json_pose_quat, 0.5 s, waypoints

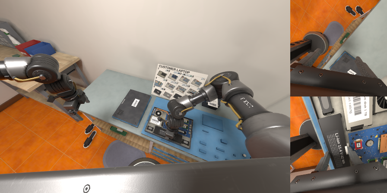R 341 -178 881, -1 1 -100, 91 -42 -1, 55. L 440 339 1090, 0 0 -100, 100 0 0, 110. Base. Camera 126 -6 1582, 62 -3 -78, -5 -100 0
{"right": {"position": [0.341, -0.178, 0.881], "rotation": [0.005, -0.844, -0.537, 0.002], "gripper": 0.055}, "left": {"position": [0.440, 0.339, 1.090], "rotation": [0.000, 0.707, 0.707, 0.001], "gripper": 0.110}, "base": [0.000, 0.000, 0.000]}

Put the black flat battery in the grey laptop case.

{"right": {"position": [0.343, -0.179, 0.871], "rotation": [0.050, -0.842, -0.536, 0.030], "gripper": 0.065}}
